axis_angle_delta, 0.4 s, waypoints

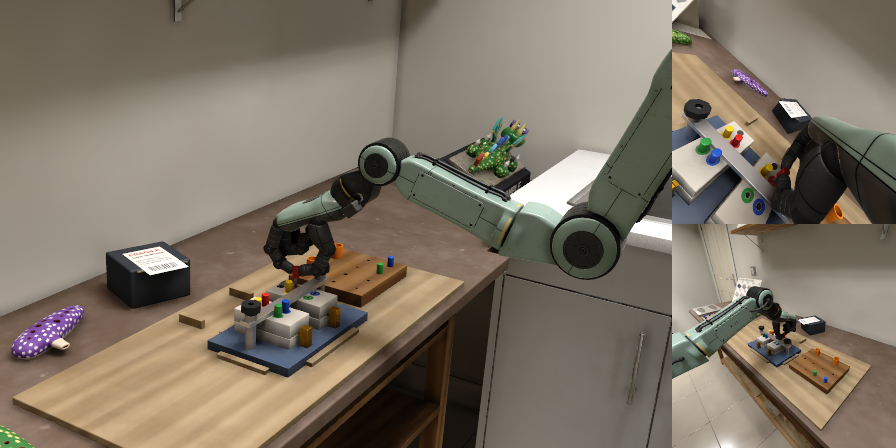R 627 283 894, 8 4 -100, 87 48 9, 1, tips 22 40 128, 25 66 130, 8 54 76, -13 51 67. Base. Camera -459 1140 1477, 71 -62 -33, -64 -76 5

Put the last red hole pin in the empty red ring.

position: 0.0 0.0 -0.3; rotation: 0.45 0.05 -0.89 0.1; gripper: 0.1; thumb: 0.1 0.8 -0.3; index: 0.2 -0.7 -0.4; middle: 0.0 0.0 0.0; ring: 0.0 0.0 0.0
base: 0.0 0.0 0.0
